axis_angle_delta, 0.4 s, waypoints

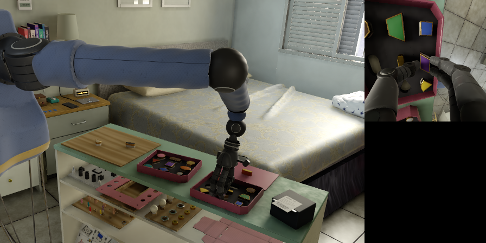R 561 -662 47, -26 2 -96, -96 6 26, 20, tips 0 -22 177, 15 20 179, -15 21 178. Base. Camera -597 -1172 798, 80 49 -35, 53 -84 5

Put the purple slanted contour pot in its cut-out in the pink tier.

position: 0.0 0.0 0.2; gripper: 2.7; thumb: 0.0 -0.4 0.0; index: 0.0 0.4 0.0; middle: 0.0 0.4 0.0
base: 0.0 0.0 0.0
